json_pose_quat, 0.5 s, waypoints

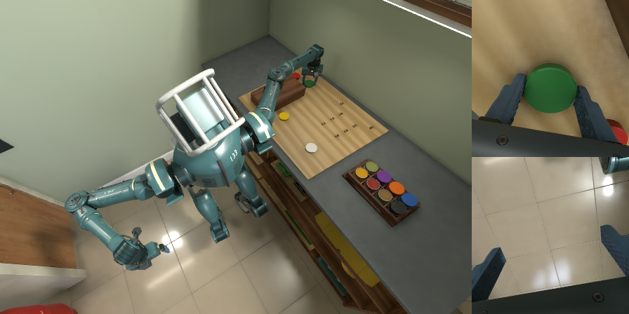R 230 -405 33, -1 -1 -100, 0 100 -1, 110. L -221 760 24, -2 4 -100, -70 -71 -1, 56. Base. Camera 516 -81 947, -48 18 -86, 50 86 -10
{"right": {"position": [0.230, -0.405, 0.033], "rotation": [0.004, 0.001, -1.000, 0.006], "gripper": 0.110}, "left": {"position": [-0.221, 0.760, 0.024], "rotation": [0.014, -0.925, 0.380, 0.017], "gripper": 0.056}, "base": [0.000, 0.000, 0.000]}

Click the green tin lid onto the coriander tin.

{"left": {"position": [-0.211, 0.757, 0.086], "gripper": 0.042}}
